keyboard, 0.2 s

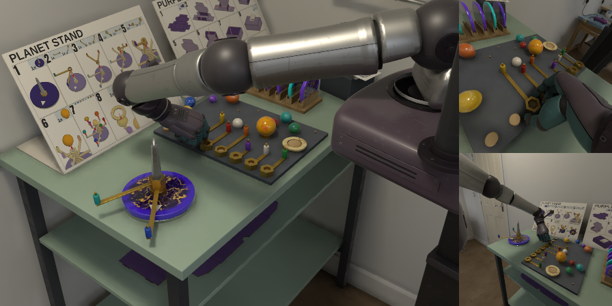R -91 738 1165, 6 91 42, 99 0 -14, 23, tips 15 20 124, 15 73 126, 6 43 74, -10 40 66, -22 39 60. Base. Camera 764, 0 56 83, 100 0 0

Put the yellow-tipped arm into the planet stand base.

> x23 thumb 0 6 0 index 0 -6 0
